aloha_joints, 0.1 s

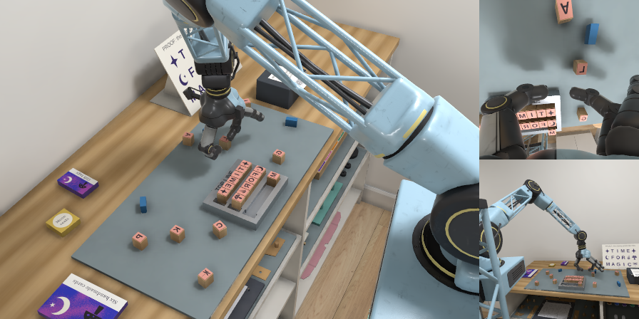R joints 6 60 -39 101 50 37 32, 609 -394 67, -3 -8 -100, -23 -97 9, 36, tips 0 -31 158, 30 125 157, 0 29 160, -30 124 157. Torso joints 663. Base. Camera 199 599 996, 26 -69 -67, -94 -35 0
[0.097, 1.041, -0.674, 1.761, 0.879, 0.640, 0.562, 0.24, 0.000, -0.031, 0.158, 0.030, 0.125, 0.157, 0.000, 0.029, 0.160, -0.030, 0.124, 0.157, 0.663, 0.000, 0.000, 0.000]

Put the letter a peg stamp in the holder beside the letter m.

[0.048, 1.130, -0.773, 1.648, 0.923, 0.771, 0.932, 0.24, 0.000, -0.031, 0.158, 0.030, 0.125, 0.157, 0.000, 0.029, 0.160, -0.030, 0.125, 0.156, 0.663, 0.000, 0.000, 0.000]
